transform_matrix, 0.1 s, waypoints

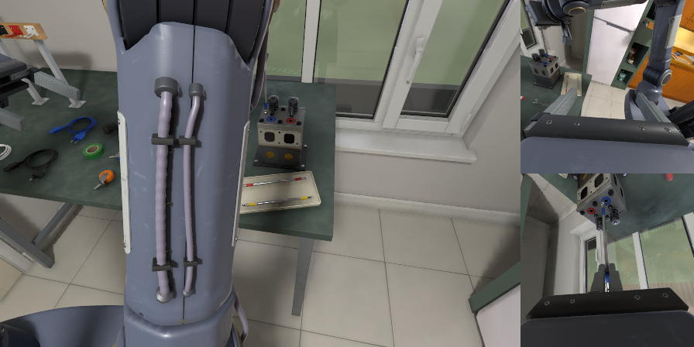R 627 -286 353, 60 -54 -60, 67 74 -1, 7. L 398 58 387, -19 -90 -39, -97 12 20, 110. Camera 7 -300 626, 69 3 -73, 0 -100 -4
right matrix: -0.447 0.667 0.596 0.627 0.394 0.745 -0.538 -0.286 -0.803 -0.006 -0.596 0.353; gripper: 0.007
left matrix: 0.127 -0.973 -0.193 0.398 -0.417 0.124 -0.900 0.058 0.900 0.195 -0.390 0.387; gripper: 0.110

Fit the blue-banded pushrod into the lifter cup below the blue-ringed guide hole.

right matrix: -0.459 0.633 0.623 0.645 0.372 0.774 -0.512 -0.294 -0.807 -0.003 -0.591 0.341; gripper: 0.000
left matrix: 0.126 -0.973 -0.193 0.398 -0.418 0.125 -0.900 0.057 0.900 0.194 -0.391 0.387
